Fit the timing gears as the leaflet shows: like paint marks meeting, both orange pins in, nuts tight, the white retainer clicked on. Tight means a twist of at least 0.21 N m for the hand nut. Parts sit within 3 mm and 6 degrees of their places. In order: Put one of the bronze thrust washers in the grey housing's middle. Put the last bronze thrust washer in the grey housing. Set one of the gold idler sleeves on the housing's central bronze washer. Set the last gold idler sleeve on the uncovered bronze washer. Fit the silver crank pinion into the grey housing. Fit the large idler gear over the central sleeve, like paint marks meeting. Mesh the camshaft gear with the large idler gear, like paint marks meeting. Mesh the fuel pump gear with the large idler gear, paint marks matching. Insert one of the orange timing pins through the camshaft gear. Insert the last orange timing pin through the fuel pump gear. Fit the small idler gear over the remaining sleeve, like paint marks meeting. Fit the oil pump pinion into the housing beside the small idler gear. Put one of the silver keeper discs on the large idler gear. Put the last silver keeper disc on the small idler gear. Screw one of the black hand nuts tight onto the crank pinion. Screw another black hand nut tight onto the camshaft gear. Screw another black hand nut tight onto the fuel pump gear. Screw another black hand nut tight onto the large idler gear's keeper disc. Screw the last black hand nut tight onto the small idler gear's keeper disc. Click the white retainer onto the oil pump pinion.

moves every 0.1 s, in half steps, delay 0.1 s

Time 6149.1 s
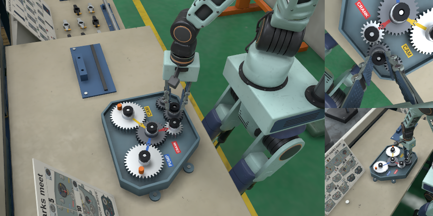C549 R524679410500600500401500512031e574538397

R498500501501604502500
R498500501501604502500
R498500501501604502500e513534433
R498500501501596502500
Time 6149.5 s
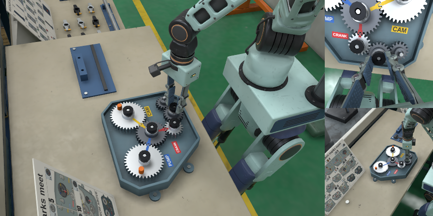C549 R524679410500600500440500580031e575543385

R498500501501560502500
R498500501501520502515
R498500501501504502509
hold
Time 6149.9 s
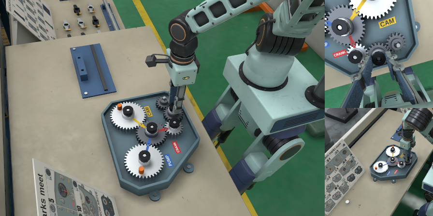C549 R524679410500600500473500596036e576548377

hold
hold
hold
hold
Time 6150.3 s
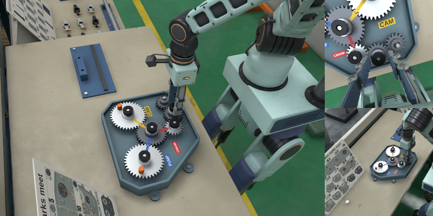C549 R524679410499600500473500596041e577548376

hold
R500500500500492500500
R500500500500454500500
R500500500500412500500
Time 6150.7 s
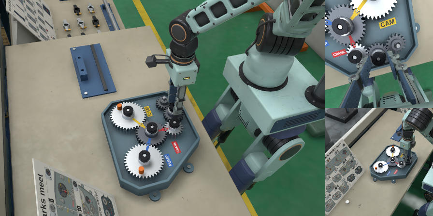C549 R524679410499600500466500594040e577547377

R500498500500396500500
R500498500502392499500
R500500500502392499500
R500500500500392500500
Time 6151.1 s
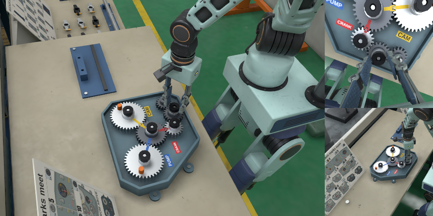C549 R524679410499600500410499543040e575541389

R500500500500392500500
R500500500502394499500
R499500498502394499500
R499500498499392498500
